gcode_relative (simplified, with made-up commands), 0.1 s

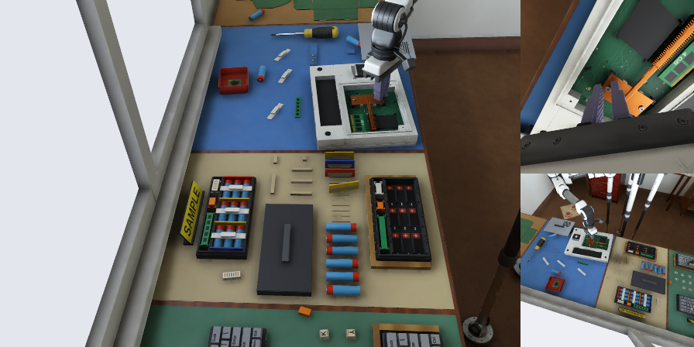R 545 226 804, 0 0 -100, -6 100 0, 13. Base. Camera -135 1232 1679, 56 -46 -69, -69 -72 -8

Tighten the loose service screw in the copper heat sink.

G91 G1 X-0.2 Y-0.5 Z0.2 A0.0 B0.0 C13.0 S12.9
